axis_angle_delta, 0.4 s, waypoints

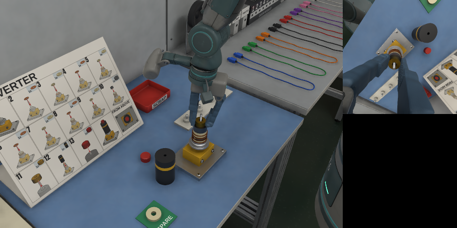R 512 -56 146, 7 0 -100, 99 14 7, 26. Base. Camera 334 632 748, 26 -73 -64, -94 -34 1

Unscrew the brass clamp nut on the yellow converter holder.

position: -0.6 1.0 0.0; rotation: 0.01 0.00 1.00 53.4; gripper: 1.6
base: 0.0 0.0 0.0
